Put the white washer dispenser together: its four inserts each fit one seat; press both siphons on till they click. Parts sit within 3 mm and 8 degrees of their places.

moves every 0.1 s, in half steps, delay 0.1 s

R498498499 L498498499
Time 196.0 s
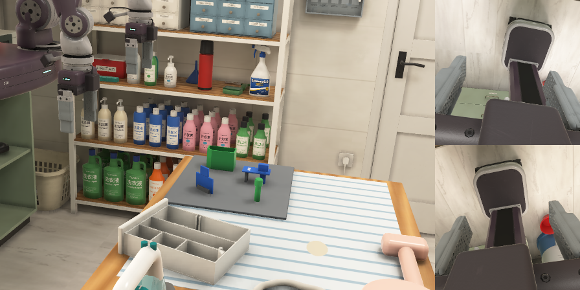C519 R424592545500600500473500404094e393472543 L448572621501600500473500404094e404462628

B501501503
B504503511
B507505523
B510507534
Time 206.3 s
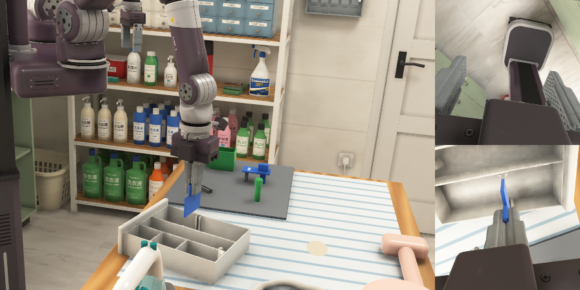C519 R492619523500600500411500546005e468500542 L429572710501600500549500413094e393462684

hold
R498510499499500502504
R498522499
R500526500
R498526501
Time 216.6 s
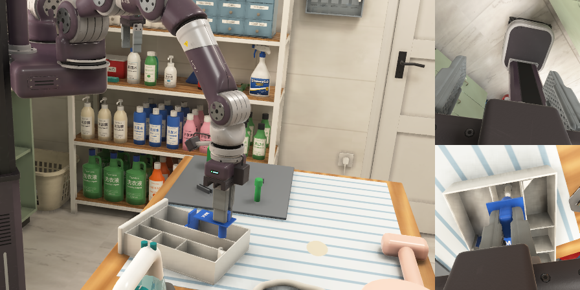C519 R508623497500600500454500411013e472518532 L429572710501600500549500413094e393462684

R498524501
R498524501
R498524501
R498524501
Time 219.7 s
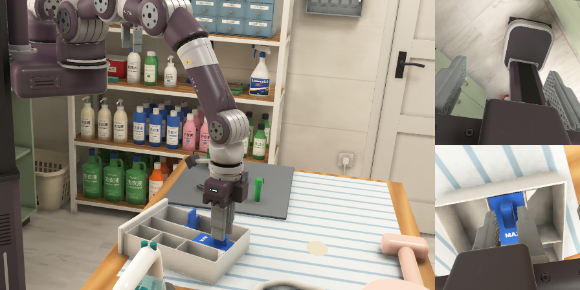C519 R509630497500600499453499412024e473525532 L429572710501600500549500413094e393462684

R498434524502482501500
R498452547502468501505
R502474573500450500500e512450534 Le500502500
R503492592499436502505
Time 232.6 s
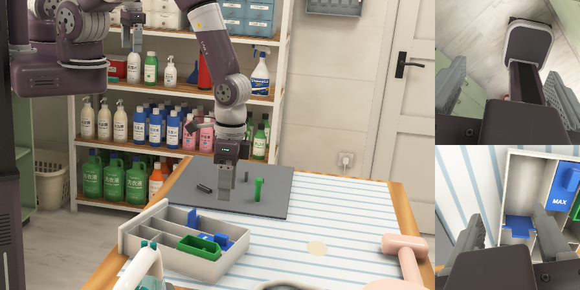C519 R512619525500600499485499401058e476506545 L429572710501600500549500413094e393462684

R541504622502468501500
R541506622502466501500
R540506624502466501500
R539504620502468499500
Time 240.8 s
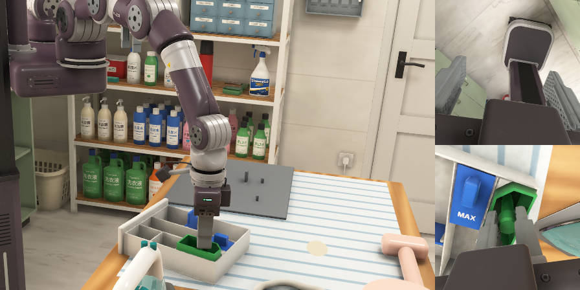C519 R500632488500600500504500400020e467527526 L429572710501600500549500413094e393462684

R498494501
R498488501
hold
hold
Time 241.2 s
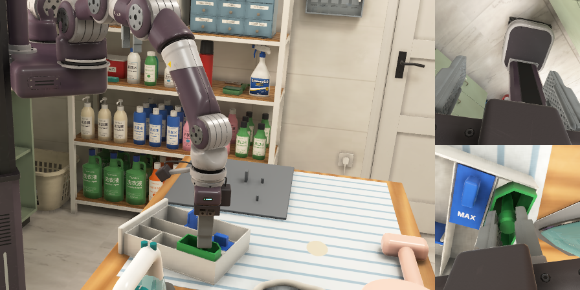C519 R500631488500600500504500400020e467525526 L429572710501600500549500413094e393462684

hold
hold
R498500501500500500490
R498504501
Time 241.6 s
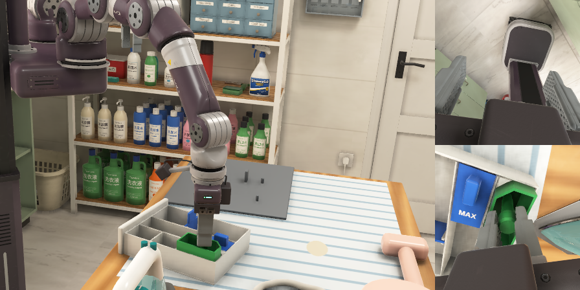C519 R500631488500600500504500400020e467525526 L429572710501600500549500413094e393462684

hold
R498500501500500500514
R498498501500500500513
hold
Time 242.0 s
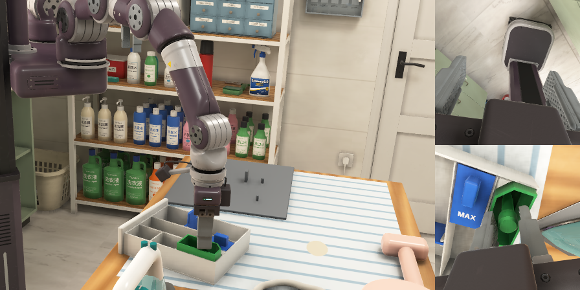C519 R500632488500600500504500400034e467526526 L429572710501600500549500413094e393462684

hold
R498496501
R498480501
R498462501
R495442505500500500503
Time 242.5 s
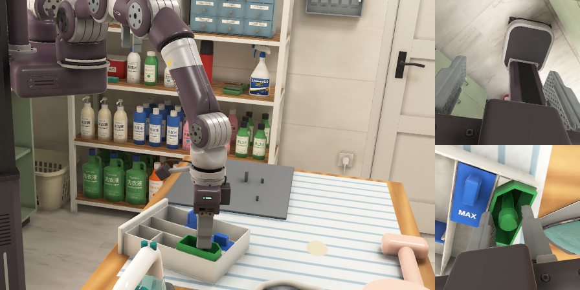C519 R499630488500600500504500400033e467524526 L429572710501600500549500413094e393462684

R488430513502500501520
R474426530
R459424547500500500520
R450424555
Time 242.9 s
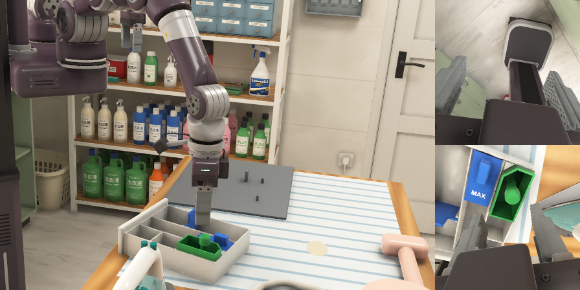C519 R497616491500600500504500400053e464510529 L429572710501600500549500413094e393462684

R448426559502500501514
R453434554e471422534 Le500502500
R459444545501500502506
R468458535
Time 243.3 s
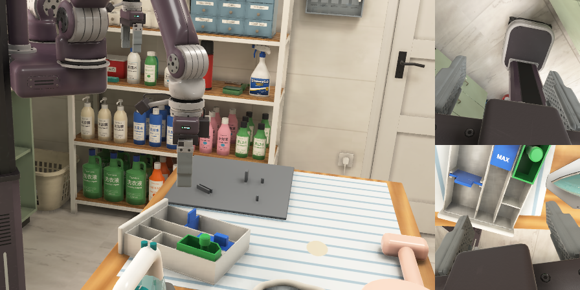C519 R487600503501600499504499400087e457490538 L429572710500600500549500413094e393463684

R479474524
R489486512
hold
R499498502
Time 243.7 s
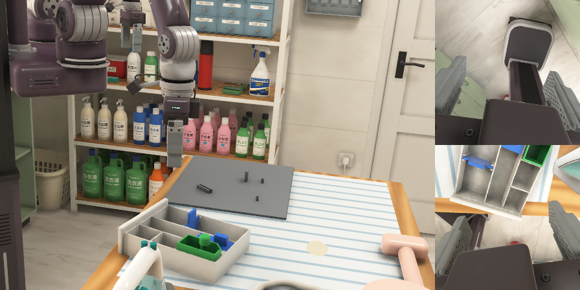C519 R482594509500600499504499400093e454483542 L429572710501600500549500413094e393462684

hold
hold
hold
hold
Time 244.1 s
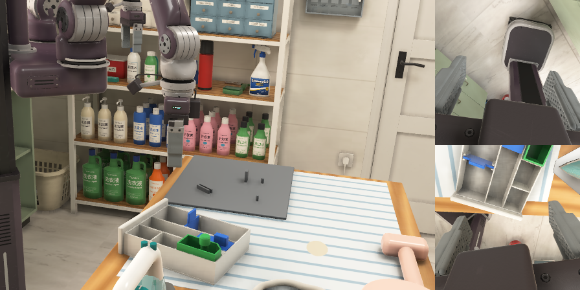C519 R482594509500600500504500400093e454483542 L429572710501600500549500413094e393462684

hold
hold
hold
hold
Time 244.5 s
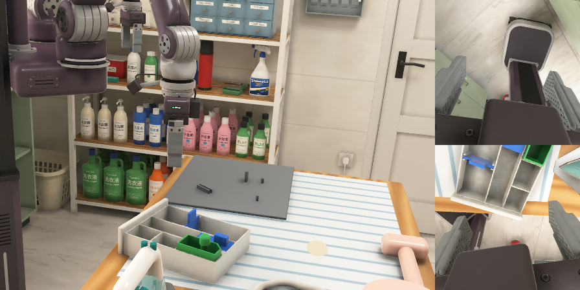C519 R482594509500600500504500400093e454483542 L429572710501600500549500413094e393462684

hold
hold
hold
hold
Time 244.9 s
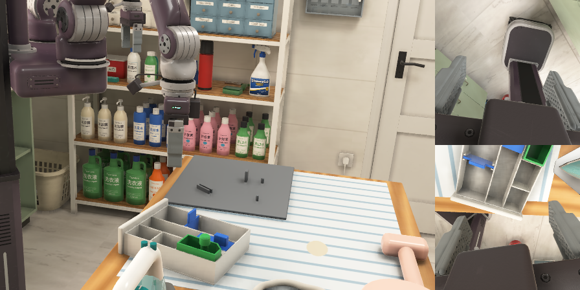C519 R482594509500600500504500400093e454483542 L429572710501600500549500413094e393462684

done
